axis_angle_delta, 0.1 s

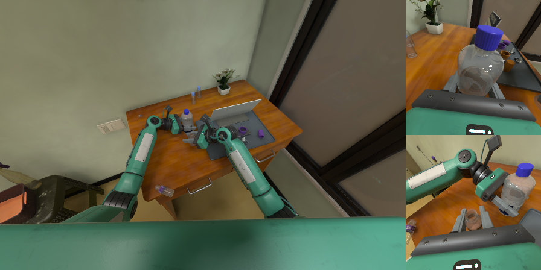R 564 66 91, 30 82 -48, 94 -35 0, 30. L 695 53 46, 34 -87 -37, -93 -37 0, 60. Base. Head -1 52. Camera 130 -1 664, 62 -1 -79, -2 -100 0

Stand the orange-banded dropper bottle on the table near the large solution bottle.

right position: -0.1 0.5 -1.6; rotation: -0.09 0.07 0.99 1.1; gripper: 2.6
left position: 0.0 0.0 -0.2; rotation: 0.55 -0.83 -0.07 0.3; gripper: 5.5
base: 0.0 0.0 0.0
